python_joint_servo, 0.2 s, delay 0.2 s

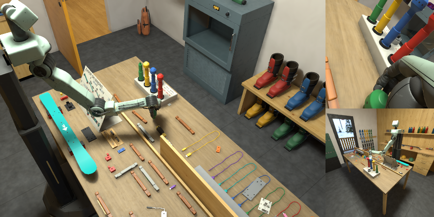R joints 33 30 73 36 -94 -72, 640 -213 901, 0 0 -100, 71 71 0, 39, tips 20 25 149, 31 83 150, 9 84 150, -13 49 71. Torso joints 705. Base. Camera -78 -1358 2298, 40 58 -71, 82 -57 0
arm.servo_j([0.573, 0.528, 1.280, 0.633, -1.632, -1.260])
arm.gripper.move(0.039)
arm.move_thumb(0.020, 0.025, 0.149)
arm.move_index(0.031, 0.083, 0.150)
arm.move_middle(0.009, 0.084, 0.150)
arm.move_ring(-0.013, 0.049, 0.071)
torso.move(0.705)
base.move(0.000, 0.000, 0.000)

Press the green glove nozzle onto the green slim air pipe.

arm.servo_j([0.533, 0.596, 1.455, 0.631, -1.783, -1.047])
arm.gripper.move(0.024)
arm.move_thumb(0.021, 0.038, 0.146)
arm.move_index(0.030, 0.077, 0.149)
arm.move_middle(0.008, 0.077, 0.148)
arm.move_ring(-0.013, 0.051, 0.068)
